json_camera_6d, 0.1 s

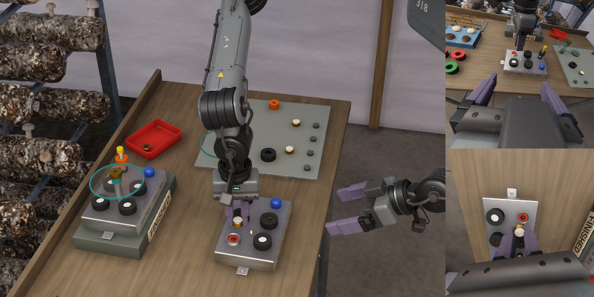R 32 150 1465, 5 79 62, -100 3 5, 21. L 237 127 1370, -79 24 57, 35 -59 73, 94. Base. Camera 1111, -5 -79 -61
{"right": {"position": [0.032, 0.150, 1.465], "rotation": [-0.022, 0.617, -0.786, -0.998, 0.026, 0.049], "gripper": 0.021}, "left": {"position": [0.237, 0.127, 1.370], "rotation": [-0.508, -0.773, -0.380, 0.347, -0.587, 0.731], "gripper": 0.094}, "base": [0.000, 0.000, 0.000]}

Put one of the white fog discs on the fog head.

{"right": {"position": [0.022, 0.171, 1.466], "rotation": [0.003, 0.615, -0.789, -0.999, 0.038, 0.026], "gripper": 0.000}, "left": {"position": [0.237, 0.127, 1.370], "rotation": [-0.508, -0.773, -0.380, 0.348, -0.588, 0.731], "gripper": 0.094}, "base": [0.000, 0.000, 0.000]}
